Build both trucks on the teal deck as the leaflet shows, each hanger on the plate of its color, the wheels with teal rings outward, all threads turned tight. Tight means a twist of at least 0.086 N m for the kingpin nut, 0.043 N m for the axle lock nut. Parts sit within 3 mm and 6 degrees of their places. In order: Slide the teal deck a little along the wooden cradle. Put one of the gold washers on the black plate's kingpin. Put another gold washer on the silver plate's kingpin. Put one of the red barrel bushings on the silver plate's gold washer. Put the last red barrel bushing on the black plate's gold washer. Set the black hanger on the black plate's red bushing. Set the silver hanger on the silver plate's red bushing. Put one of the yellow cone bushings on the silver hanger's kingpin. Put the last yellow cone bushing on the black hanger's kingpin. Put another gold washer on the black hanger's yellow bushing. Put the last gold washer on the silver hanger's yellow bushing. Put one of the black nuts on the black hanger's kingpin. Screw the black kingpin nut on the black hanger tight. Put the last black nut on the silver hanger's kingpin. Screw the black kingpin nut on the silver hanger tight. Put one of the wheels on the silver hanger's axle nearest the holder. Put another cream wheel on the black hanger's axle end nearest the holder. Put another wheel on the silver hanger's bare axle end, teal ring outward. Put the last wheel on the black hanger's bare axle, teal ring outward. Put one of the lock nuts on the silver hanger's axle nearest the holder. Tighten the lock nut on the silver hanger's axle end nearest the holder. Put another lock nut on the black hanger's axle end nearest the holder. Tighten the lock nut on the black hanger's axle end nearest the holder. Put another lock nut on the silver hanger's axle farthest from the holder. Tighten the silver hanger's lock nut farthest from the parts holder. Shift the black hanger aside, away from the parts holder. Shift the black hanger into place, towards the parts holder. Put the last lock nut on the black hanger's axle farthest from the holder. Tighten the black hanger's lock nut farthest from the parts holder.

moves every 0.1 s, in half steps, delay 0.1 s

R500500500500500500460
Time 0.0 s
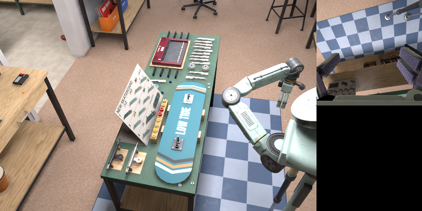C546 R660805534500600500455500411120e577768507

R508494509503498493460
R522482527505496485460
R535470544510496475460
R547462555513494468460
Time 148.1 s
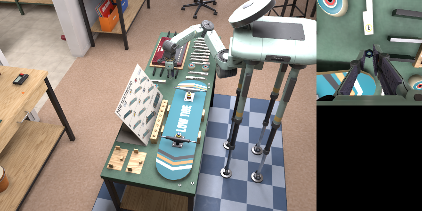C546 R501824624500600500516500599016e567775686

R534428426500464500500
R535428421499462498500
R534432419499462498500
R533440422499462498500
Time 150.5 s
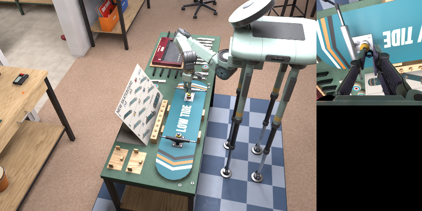C546 R527803565499600501467500406016e522767652

R500500500500386500500e497506499
R500500500500386500500e504494502
R500500500500382500500e504494502
R500500500502382499500e497504499
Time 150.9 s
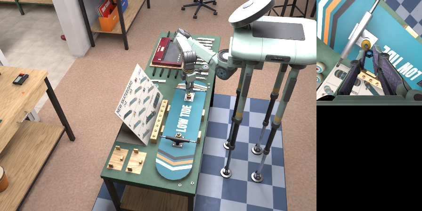C546 R527803565499600500546501411016e522767652

R500500500502382499500e492510495
R500500500502390499500e481528493
R500500500500430500500
R500500500500472500500
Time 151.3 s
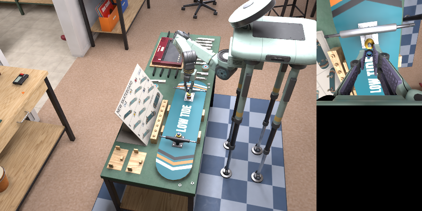C546 R527803565500600500596501471016e520770651

hold
hold
R504508510500500500500
R509516518
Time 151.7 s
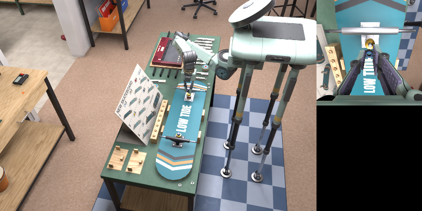C546 R527804565499600501597501475016e519772650

R508520516499500498500
R504518507
R500516500
R500514500
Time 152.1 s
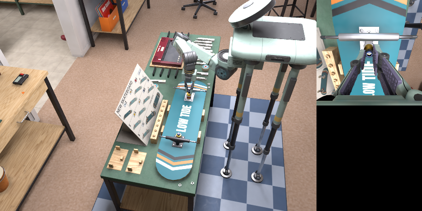C546 R529807568500600500597500475016e520775653

R500510500
hold
hold
R500502500500542500500
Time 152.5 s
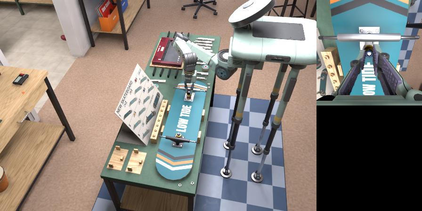C546 R529809568500600500597500475016e519776653

R500502500500586500500e536444520
R500502500500608500500
R500502500500610500500
R500502500500608500500e534450509
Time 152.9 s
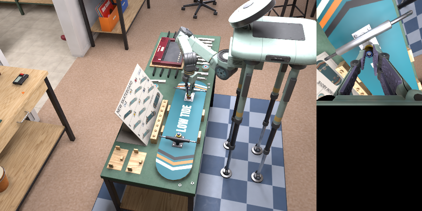C546 R528809568500600500567500426016e525767656

R500502500500610500500e522470505
R500502500500608500500e508488502
R500502500500610500500e500500500
R500502500500610500500e497504499
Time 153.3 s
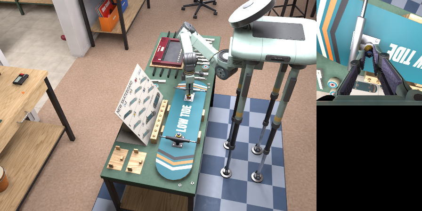C546 R528809568500600500495500400016e530760657

R500502500500610500500e503498501
R502502499500610500500e500502500
R502502499500610500500e497504499
R501502497500608500500e493508500
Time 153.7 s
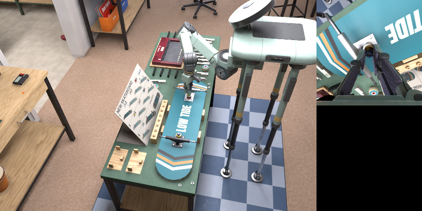C546 R528809568500600500426500433016e531760658

R501502497500610500500e494504499
R499502498500610500500e500498500
R499502498500602500500e501498502
R499502498500568500500
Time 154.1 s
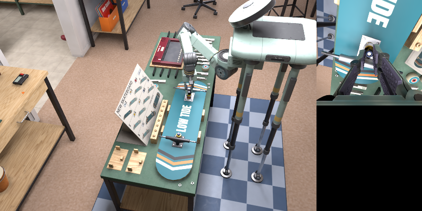C546 R529809568500600500400500504016e530760658

R499502498500528500510
R499502498500506500506e497504499
hold
hold
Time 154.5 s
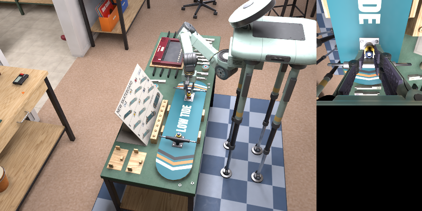C546 R529809568500600500403500525022e530760657

R500500500500492500500
R500498500500456500500
R500498500500416500500
R500498500500394500500e461556487
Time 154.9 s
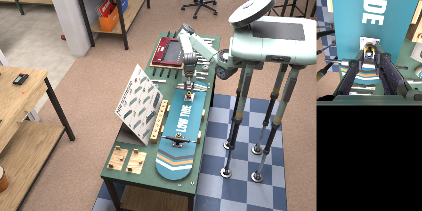C546 R529809568500600500400500505022e529762657

R499496498500388500500e481524493
R500496500500392500500e499500498
R500496500500394500500e506490501
R500498500500392500500e503496501
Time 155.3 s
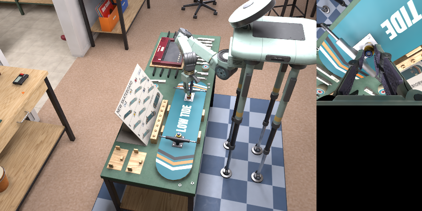C546 R528808568500600500426500433022e524769656

R500500500500390500500e499500498
R500500500500388500500e496504498
R500500500500390500500e499500498
R500502500500390500500e502498499
